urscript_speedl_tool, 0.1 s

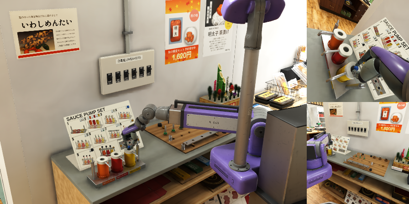R -131 791 1409, 0 100 1, -98 0 22, 0, tips 15 35 122, 16 62 122, 7 33 70, -8 29 64, -17 31 56. Base. Camera 925, 0 36 93, 100 0 0

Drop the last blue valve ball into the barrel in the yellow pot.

speedl(in_tool([0.000, 0.000, -0.007, 0.00, 0.00, 0.00]), a=5)
rq_move(255)
set_thumb([0.000, 0.000, 0.000])
set_index([0.000, 0.000, 0.000])
set_middle([0.000, 0.000, 0.000])
set_ring([-0.008, -0.002, 0.011])
set_little([0.000, 0.000, 0.000])
set_base([0.000, 0.000, 0.00])
